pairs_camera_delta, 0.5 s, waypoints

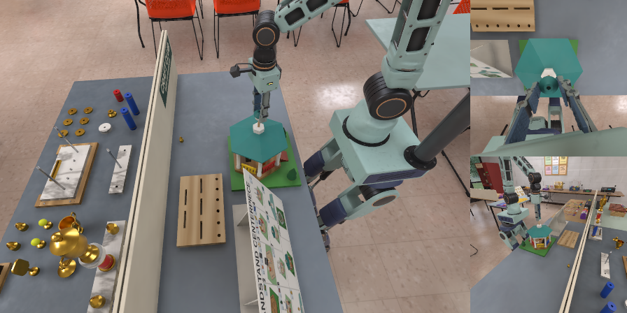R 84 -151 842, 2 58 82, -33 -77 55, 40. Base. Camera 1659, -2 -58 -82

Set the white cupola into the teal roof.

position x=+0 y=+13 z=+18 grip=-9 | base forward=+0 left=+0 turn_left=+0.0
